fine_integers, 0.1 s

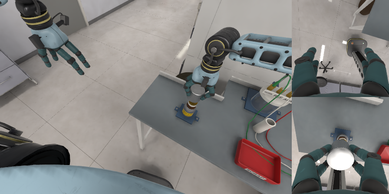R 493 -83 193, 0 0 -100, -7 -100 0, 38, tips 20 -27 129, 19 28 131, -19 27 130, -19 -27 130. L 378 389 316, 0 0 -100, 0 -100 0, 112, tips 19 66 131, 19 -66 131, -19 -66 131, -19 66 131. Base. Camera 123 22 616, 55 17 -82, 29 -96 0
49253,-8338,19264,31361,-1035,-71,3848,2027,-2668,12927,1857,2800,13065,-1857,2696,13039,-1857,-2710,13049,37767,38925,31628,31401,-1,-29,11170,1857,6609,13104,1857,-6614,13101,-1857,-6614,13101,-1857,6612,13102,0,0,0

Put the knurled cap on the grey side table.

48766,-5409,17774,31110,-4031,-89,2359,1841,1071,10958,1857,-2710,8886,-1857,-2755,8842,-1857,2731,8881,37785,38953,31616,31407,1,-11,11170,1857,6609,13105,1857,-6614,13101,-1857,-6615,13101,-1857,6612,13102,-2,-16,0
